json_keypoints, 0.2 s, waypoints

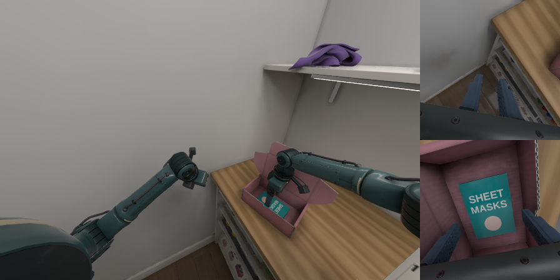R 579 -107 73, 1 0 -100, -87 50 0, 100. L 498 212 131, 50 -1 -87, -3 -100 0, 25. Base. Head 19 31. Camera 114 29 591, 81 28 -51, 32 -95 0
{"right": {"points": [578.7, -107.0, 193.1, 631.1, -136.7, 73.3, 527.6, -76.9, 72.9]}, "left": {"points": [438.4, 214.1, 234.7, 497.4, 189.9, 130.5, 498.6, 235.0, 130.5]}, "base": [0.0, 0.0, 0.000], "head": [0.329, 0.536]}

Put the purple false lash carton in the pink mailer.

{"right": {"points": [560.9, -121.1, 228.9, 614.8, -148.1, 109.1, 507.6, -95.1, 108.7]}, "left": {"points": [438.5, 214.2, 234.9, 497.5, 190.0, 130.8, 498.7, 235.1, 130.8]}, "base": [0.1, 0.0, 0.000]}
